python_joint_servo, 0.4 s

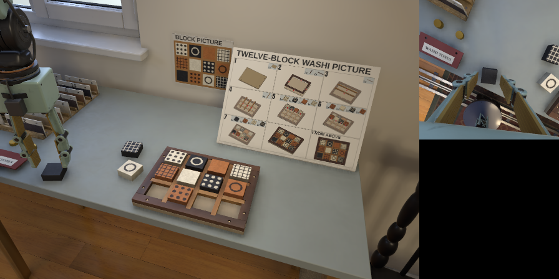R joints -22 43 115 0 23 2, 674 253 63, 0 0 -100, 33 -94 0, 67. Torso joints 143. Camera 193 -326 614, 77 22 -60, 30 -96 3
arm.servo_j([-0.376, 0.744, 2.007, -0.005, 0.394, 0.043])
arm.gripper.move(0.067)
torso.move(0.143)

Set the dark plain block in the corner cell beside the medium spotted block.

arm.servo_j([-0.375, 0.775, 2.009, -0.002, 0.360, 0.039])
